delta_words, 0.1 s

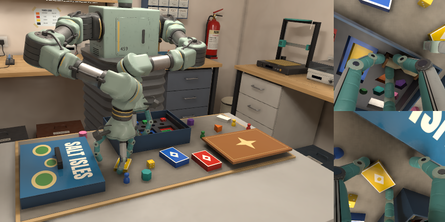R -131 473 779, -12 99 1, -41 -6 91, 82, tips 0 -48 147, 42 24 147, -43 25 147. L -73 445 911, 14 98 -16, -12 -15 -98, 18, tips 0 16 147, 15 -9 146, -15 -8 146. Base. Camera 501, 2 36 93, 100 -6 0

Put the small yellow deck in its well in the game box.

R right 0 close 1t500502500i498499500m502499500 L right 0 tipaway 0 close 15t500497499i498503499m504502499 B500500500
